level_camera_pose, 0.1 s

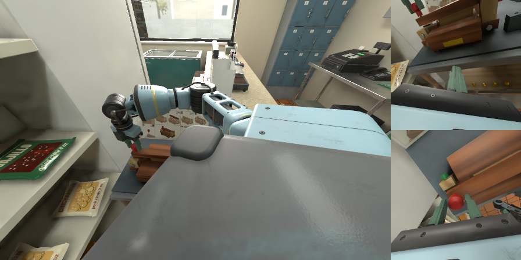R -276 446 394, 0 100 0, 93 0 -36, 42. L -160 571 162, -13 37 92, 86 50 -8, 0. Base. Head -62 41. Camera 1421, 0 66 75, 100 0 0
R431611348500600500593500464042 L460643291487537592586550492000 B500500500 E500500

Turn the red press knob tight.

R431611348500600500599500511042
